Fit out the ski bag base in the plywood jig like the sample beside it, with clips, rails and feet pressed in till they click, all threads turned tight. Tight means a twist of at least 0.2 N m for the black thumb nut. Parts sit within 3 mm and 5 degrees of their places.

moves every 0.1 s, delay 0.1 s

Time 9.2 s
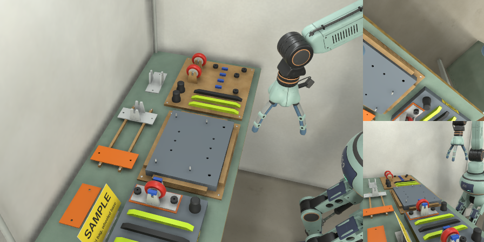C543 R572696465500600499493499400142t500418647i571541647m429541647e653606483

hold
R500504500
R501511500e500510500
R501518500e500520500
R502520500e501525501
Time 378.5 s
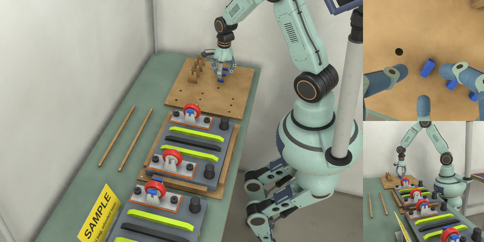C543 R544755608500600499529501596043t500471646i526515647m474515646e579629560

R500508500
hold
R500501499
hold
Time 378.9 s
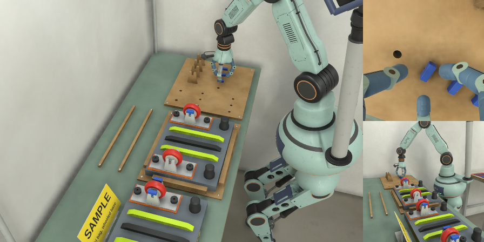C543 R544757608500600499529501596043t500471646i526515647m474515646e578630562

hold
R499506500
R498512500501499501500
R498513501
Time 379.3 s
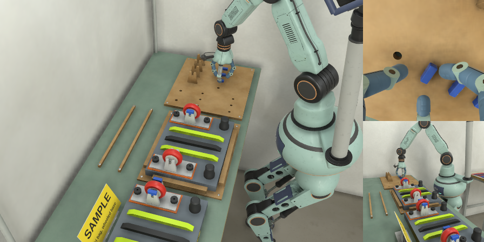C543 R544759608500600499529501596043t500471646i526515647m474515646e577630562

R500511500
R500508500
R500504500
hold
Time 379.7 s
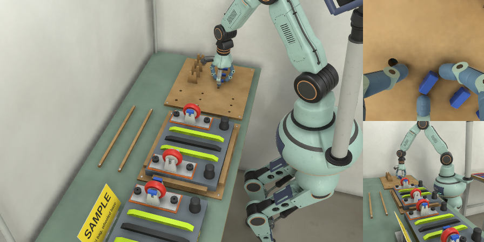C543 R543763608499600500528500596043t500471646i526515647m474515646e575633564

R500500500
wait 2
Rt500505500i496498500m504498500
hold
Rt500505500i496498500m504498500
Rt500505500i496498500m504497500
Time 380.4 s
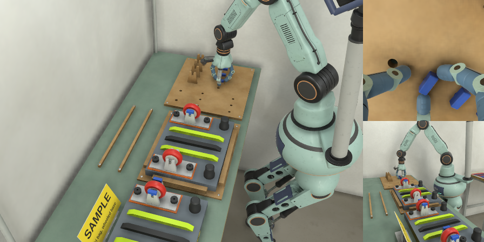C543 R543764608499600500528500596036t500475646i523513647m477513646e575633564

Rt500504500i496498500m504497500
Rt500505500i500500499m499500500
Rt500505500i500501499m499501499
Rt500505500
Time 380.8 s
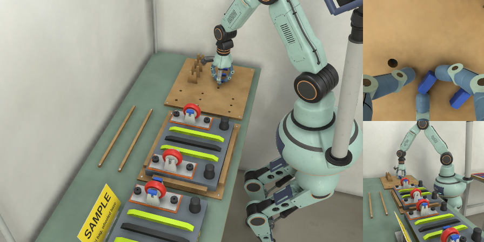C543 R543763608499600500528500596031t500481646i522512647m478512647e575633564

Rt500505500m500501500
Rt500505500i501500500
Rt500505500
Rt500505500
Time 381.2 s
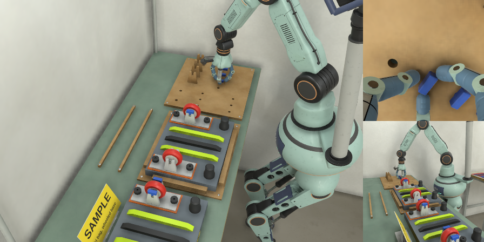C543 R543764608499600500528500596028t500487646i523513646m477513647e575633564

Rt500505500
Rt500505500
Rt500505500
Rt500502499i496498499m504498499
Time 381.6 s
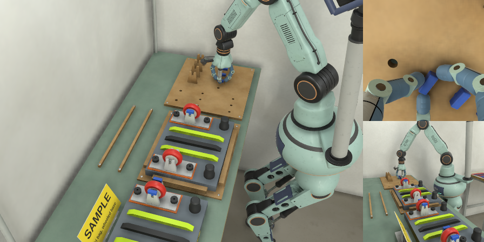C543 R543764608499600500528500596024t500493647i523513646m477513647e575633564

Rt500504497i492495497m509495497
Rt500501500i496498500m504498500
Rt500502500i498500500m503499499
Rt500506498i494498498m507497497
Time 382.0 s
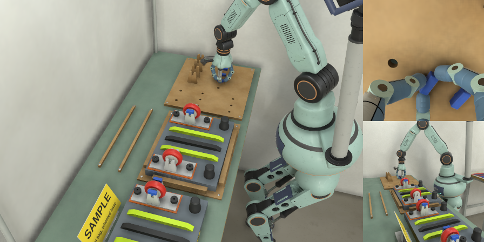C543 R543764608499600500528500596020t500495646i522511646m479512647e575633564

R500497500t500506496i492497496m508496496
R500492500t500505497
R499484498
R498475494
